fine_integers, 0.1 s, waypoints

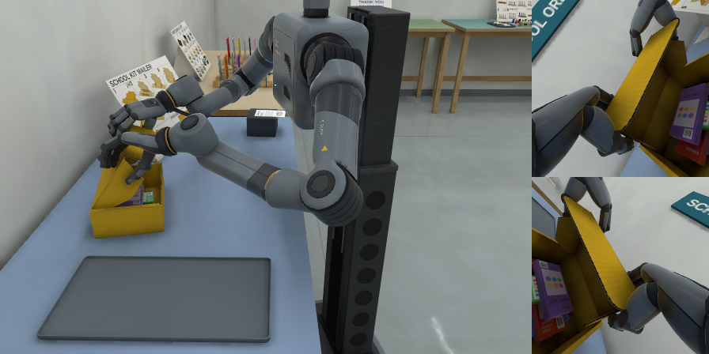R 542 -101 1016, 59 0 -81, 66 56 49, 40, tips 16 19 124, 26 75 124, 6 75 124, -15 75 121. L 542 103 1017, 61 -1 -79, -65 56 -51, 41, tips 17 -17 124, 26 -75 124, 6 -75 124, -15 -75 121. Base. Camera 407 1108 1470, -19 -88 -44, -98 21 0
54247,-10106,101607,11912,22572,3906,3988,1622,1882,12359,2614,7545,12447,560,7494,12432,-1511,7521,12112,54234,10269,101700,-11841,22409,-4201,4131,1724,-1741,12410,2610,-7497,12439,560,-7546,12450,-1510,-7512,12133,0,0,0

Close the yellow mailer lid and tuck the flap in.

52780,-9797,99607,11082,21035,4727,3559,1993,2325,12355,2650,7535,12449,560,7446,12405,-1542,7456,12103,53256,10475,100200,-11033,20927,-5007,2629,1924,-2141,12310,2617,-7494,12493,560,-7504,12407,-1512,-7511,12137,30,6,9
